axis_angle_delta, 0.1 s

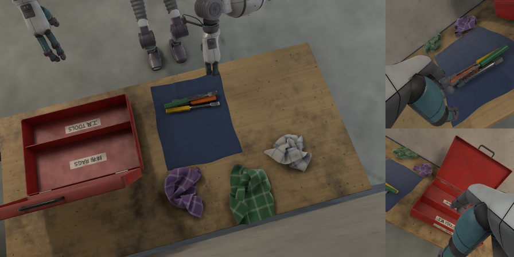R 532 -413 1144, -1 8 -100, 100 -7 -2, 119, tips 21 -14 152, 30 130 154, 6 130 155. L 685 115 905, 1 0 -100, -100 9 -1, 30, tips 21 -33 153, 30 -83 154, 6 -83 155. Base. Camera 1272 -104 2020, -29 6 -96, 30 95 -4

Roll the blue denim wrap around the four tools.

right position: 0.7 -0.4 -1.6; rotation: 0.72 0.01 -0.69 2.9; thumb: 0.0 0.0 0.0; index: 0.0 0.0 0.0
left position: 0.0 0.0 0.0; gripper: 3.0; thumb: 0.0 0.0 0.0; index: 0.0 0.0 0.0; middle: 0.0 -0.1 0.0
base: 0.0 0.0 0.0
